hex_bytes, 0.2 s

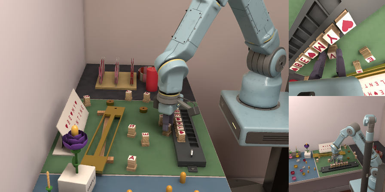R 89 506 896, -1 100 0, -45 -1 -89, 28. Camera 540, 2 41 91, 100 -4 0

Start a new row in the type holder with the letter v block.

800800800800800800D88
